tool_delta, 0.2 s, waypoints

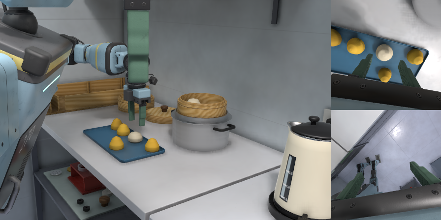R -33 65 428, 0 100 0, 9 0 -100, 110. L -96 390 1216, 0 100 0, 57 0 -82, 62. Base. Camera 477, 0 28 96, 100 -2 0

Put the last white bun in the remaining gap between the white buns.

R500500500 L495497516500500500500
